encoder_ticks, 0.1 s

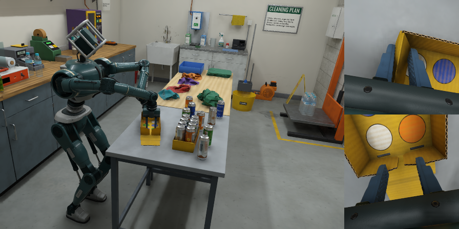R joints 100 7 -118 67 -70 70 -57, 542 -35 892, 2 0 -100, 93 36 1, 44. L joints 98 41 -124 118 -137 74 115, 485 211 864, 56 23 -79, 37 -93 0, 21. Torso joints 375. Base. Camera 1101 -1555 1659, -25 89 -39, 95 29 7
3183,2132,707,2810,1247,2842,1397,44,3159,2509,641,3391,487,2886,3353,21,375,0,0,2048

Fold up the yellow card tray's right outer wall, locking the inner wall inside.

3185,2130,712,2805,1254,2856,1391,45,3157,2527,633,3398,479,2885,3350,19,374,0,0,2048
